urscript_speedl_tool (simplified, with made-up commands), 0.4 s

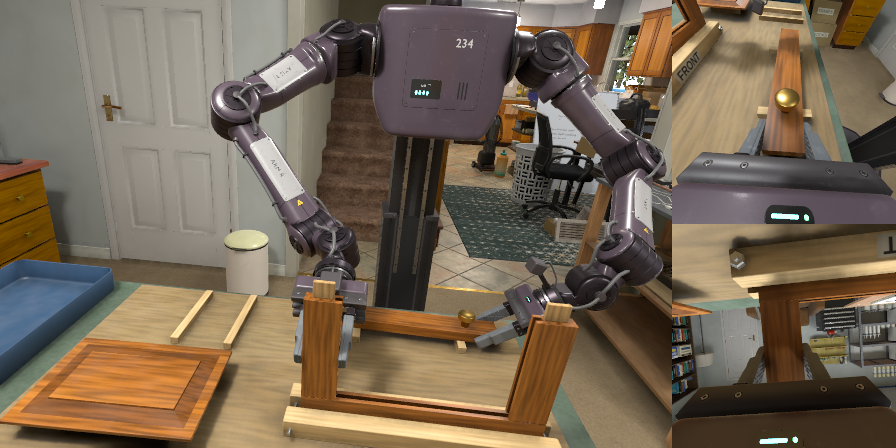R -1 365 450, -11 32 -94, 99 0 -11, 49. L 299 461 651, -81 58 11, 13 0 99, 49. Base. Camera 495, 2 36 93, 100 -5 0

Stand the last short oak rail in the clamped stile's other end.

right: speedl(in_tool([-0.016, -0.003, -0.006, 0.00, 0.00, 0.00]), a=5)
right: rq_move(103)
left: speedl(in_tool([0.000, -0.001, 0.001, 0.00, 0.00, 0.00]), a=5)
left: rq_move(165)
set_base([0.000, 0.000, 0.000])
